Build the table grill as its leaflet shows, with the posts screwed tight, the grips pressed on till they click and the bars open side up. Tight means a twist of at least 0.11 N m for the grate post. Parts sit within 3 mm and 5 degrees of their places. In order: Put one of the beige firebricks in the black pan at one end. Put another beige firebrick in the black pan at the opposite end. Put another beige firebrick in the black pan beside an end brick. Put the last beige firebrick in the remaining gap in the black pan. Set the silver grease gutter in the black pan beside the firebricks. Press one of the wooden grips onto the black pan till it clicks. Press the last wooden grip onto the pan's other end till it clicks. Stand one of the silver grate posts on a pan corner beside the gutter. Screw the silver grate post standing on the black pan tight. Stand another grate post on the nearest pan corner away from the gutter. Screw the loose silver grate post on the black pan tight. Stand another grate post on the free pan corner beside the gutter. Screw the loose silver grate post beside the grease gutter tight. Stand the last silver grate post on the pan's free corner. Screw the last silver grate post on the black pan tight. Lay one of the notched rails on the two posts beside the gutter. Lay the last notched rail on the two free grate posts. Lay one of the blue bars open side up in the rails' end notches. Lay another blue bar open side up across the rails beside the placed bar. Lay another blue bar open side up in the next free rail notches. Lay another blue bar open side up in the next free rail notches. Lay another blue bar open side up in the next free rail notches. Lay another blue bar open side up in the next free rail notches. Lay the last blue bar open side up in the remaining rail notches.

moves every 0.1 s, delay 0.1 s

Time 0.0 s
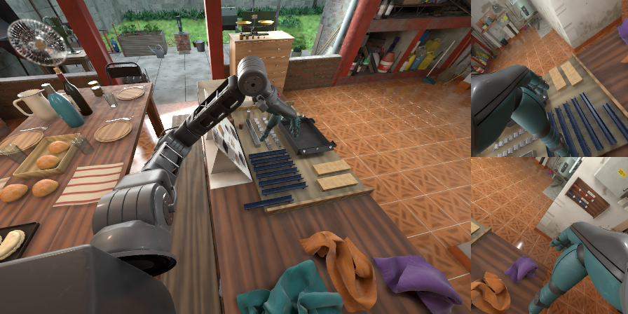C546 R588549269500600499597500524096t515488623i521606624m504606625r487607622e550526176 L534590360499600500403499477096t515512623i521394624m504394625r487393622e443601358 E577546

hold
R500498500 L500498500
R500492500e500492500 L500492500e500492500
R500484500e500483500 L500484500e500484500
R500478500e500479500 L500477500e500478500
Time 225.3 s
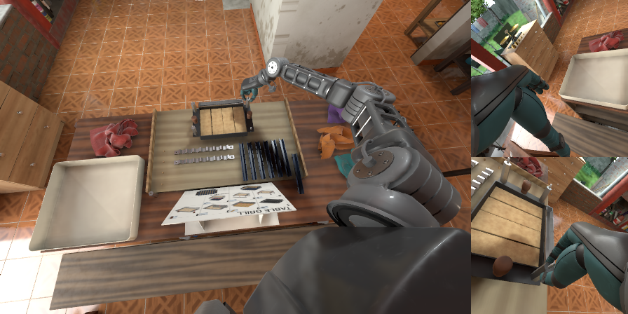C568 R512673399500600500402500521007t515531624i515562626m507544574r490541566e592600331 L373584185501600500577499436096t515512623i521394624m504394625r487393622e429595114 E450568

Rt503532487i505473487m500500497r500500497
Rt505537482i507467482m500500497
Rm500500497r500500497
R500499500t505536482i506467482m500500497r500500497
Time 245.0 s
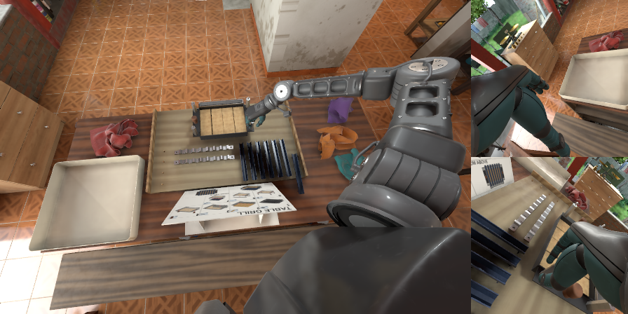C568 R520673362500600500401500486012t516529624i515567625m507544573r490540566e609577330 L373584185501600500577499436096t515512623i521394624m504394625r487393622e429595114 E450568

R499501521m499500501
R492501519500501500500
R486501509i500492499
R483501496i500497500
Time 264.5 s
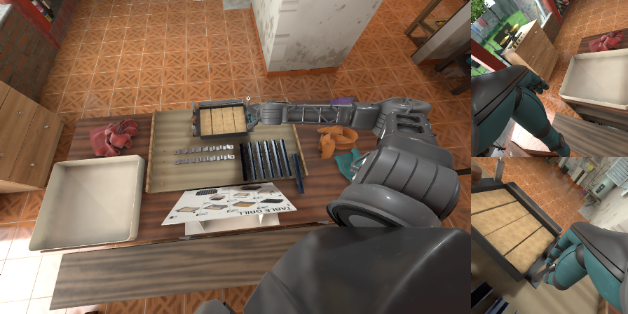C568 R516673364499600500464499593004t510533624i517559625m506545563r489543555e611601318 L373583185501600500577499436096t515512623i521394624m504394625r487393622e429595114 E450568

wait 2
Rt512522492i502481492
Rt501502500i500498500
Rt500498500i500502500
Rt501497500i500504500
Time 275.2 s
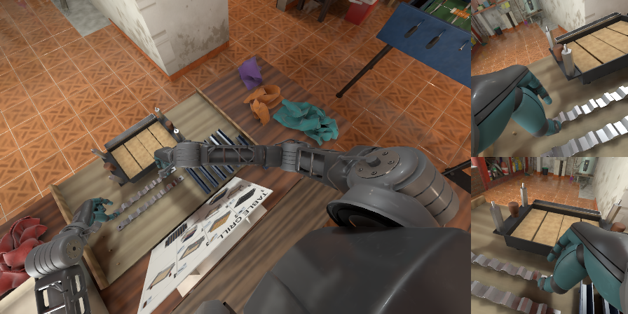C568 R424659298465587467432501574020t515522624i515572626m506544574r490540566e549635306 L388661264519597518569500427020t515478624i516429625m506457574r490460567e429625153 E450568

R494521496500499501500e499502497
R500515501
hold
R500501500
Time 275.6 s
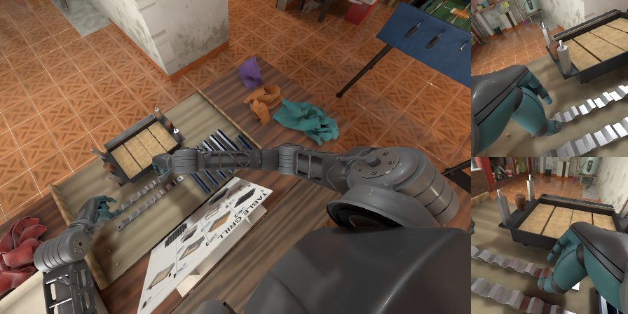C568 R421666296464587466431500573020t515522624i515572626m506544574r490540566e546636303 L388663265519597518569500427020t515478624i516429625m506457574r490460567e430627155 E450568

L500500500
R500501500 L500502500
R499505500 L501510502
R497511501 L502519504
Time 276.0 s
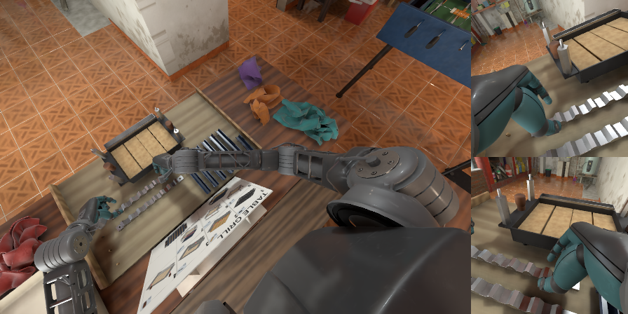C568 R421666296464587466431500573020t515522624i515572626m506544574r490540566e546636303 L388664265518597518569500427020t515478624i516429625m506457574r490460567e430627155 E450568

R498513500 L502523503
R499512500 L502522501
R500507499 L501514500
R500503500
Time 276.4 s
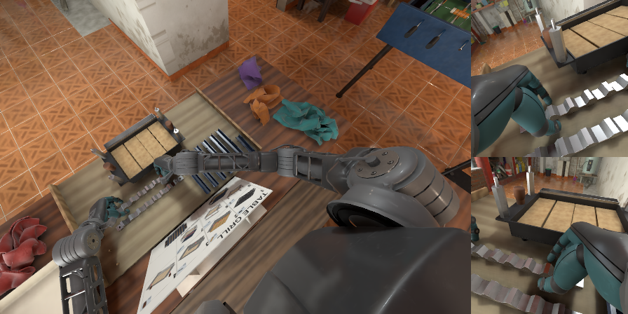C568 R420671296464587466431500573020t515522624i515572626m506544574r490540566e546637302 L389673266519597518569500427020t515478624i516429625m506457574r490460567e432629156 E450568

hold
Rt500505500i500494500 Lt500494500i500504500
Rt500513500i501487500 Lt500487500i500511500
Rt500508500i501492500 Lt500487500i500511500
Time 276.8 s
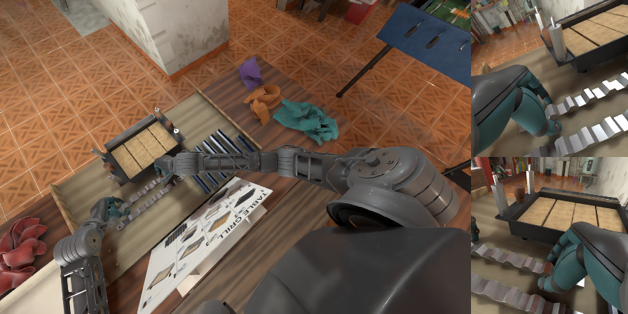C568 R420672296464587466431500573012t515527625i515566626m506544574r490540566e546637302 L389673266519597518569500427018t515478625i516433625m506457574r490460567e432629156 E450568

Rt501510497i501490497m500500499r500500499 Lt500493498i500503499r500500499
Rt502521493i503480492m500500497r500500497 Lt501482495i502513496m500500498r500500498
Rt504532486i506471486 Lt502472489i504524490m500500497r500500497
Rt504535483i506468483m500500497r500500497 Lt503464483i506533483m500500497r500500497
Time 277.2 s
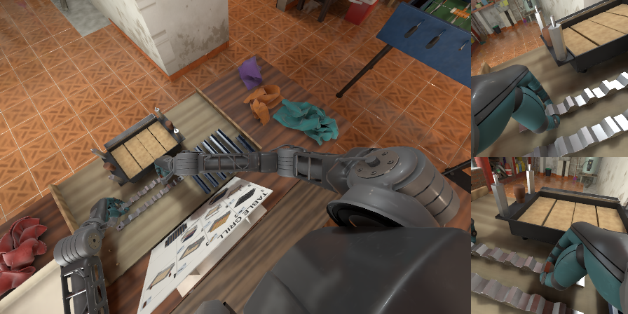C568 R420672296464587466431500573006t515531624i516561625m506544572r490540564e546637302 L389673266519597518569500427006t516469624i516439625m506457573r490460565e432629156 E450568

Rt505536483i507467483m500500497r500500497 Lm500500497r500500497
Rm500500497 Lm500500497r500500497
Rt504535483m500500497r500500497 Lt503466484i506533483m500500497r500500497
Rt504534484i507468483m500500497 Lm500500497r500500497
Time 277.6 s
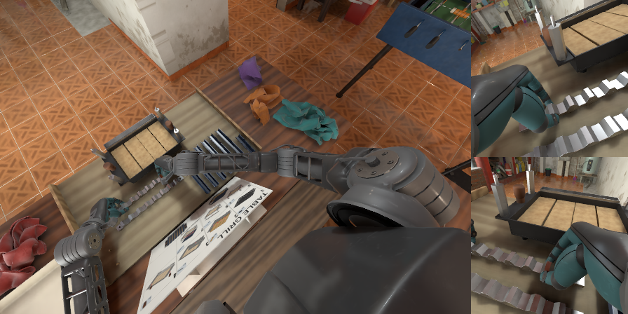C568 R420672296464587466431500573005t515533624i516561625m506544569r490540561e546637302 L389673266519597518569500427004t516467624i516439625m506456569r490460561e432629156 E450568

R500499500t504531486i506470485m500500497r500501497
R500495500 L500496500t503468486i506531485m500500497r500499497
R500490500t504530487i506471486m500500497r500501498 L500491500t503469486m500500497
R500482501r500501498 L499482501t502472488i505527487m500500497
